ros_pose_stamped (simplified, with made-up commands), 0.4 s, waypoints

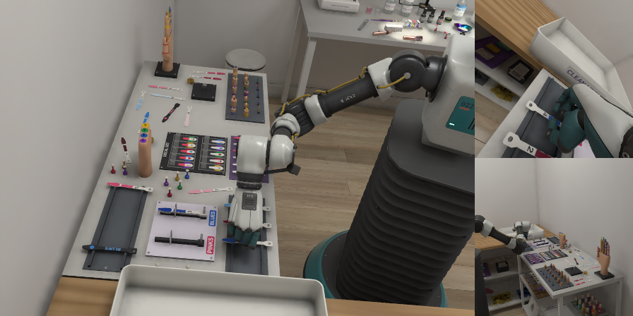R 524 -421 18, -1 0 -100, 94 35 -1, 4, tips 17 33 106, 18 61 108, 6 44 74, -10 40 66, -22 39 59. Base. Camera 1242 -270 854, -75 -22 -63, -36 93 11
pose: {position: {x: 0.5239, y: -0.4210, z: 0.0185}, orientation: {x: -0.569, y: -0.822, z: 0.002, w: 0.002}}
gripper: {position: 0.0043}
thumb: {thumb_x: 0.0171, thumb_y: 0.0331, thumb_z: 0.1064}
index: {index_x: 0.0179, index_y: 0.0612, index_z: 0.1083}
middle: {middle_x: 0.0063, middle_y: 0.0437, middle_z: 0.0738}
ring: {ring_x: -0.0095, ring_y: 0.0400, ring_z: 0.0655}
little: {little_x: -0.0217, little_y: 0.0393, little_z: 0.0594}
base: {forward: 0.0000, left: 0.0000, turn_left: 0.000}

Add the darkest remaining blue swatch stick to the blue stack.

pose: {position: {x: 0.5238, y: -0.4208, z: 0.0074}, orientation: {x: -0.572, y: -0.820, z: 0.002, w: 0.001}}
gripper: {position: 0.0040}
thumb: {thumb_x: 0.0172, thumb_y: 0.0327, thumb_z: 0.1065}
index: {index_x: 0.0177, index_y: 0.0610, index_z: 0.1082}
middle: {middle_x: 0.0062, middle_y: 0.0434, middle_z: 0.0737}
ring: {ring_x: -0.0095, ring_y: 0.0400, ring_z: 0.0656}
little: {little_x: -0.0215, little_y: 0.0391, little_z: 0.0590}
base: {forward: 0.0001, left: 0.0004, turn_left: -0.001}
